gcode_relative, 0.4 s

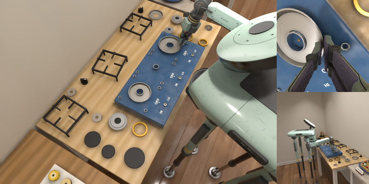R 550 -224 91, 12 25 -96, -41 -87 -27, 3. Base. Camera 59 518 983, 38 -32 -87, -65 -76 0

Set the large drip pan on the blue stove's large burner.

G91 G1 X-0.5 Y0.7 Z-5.9 A0.0 B0.0 C0.0 S0.0
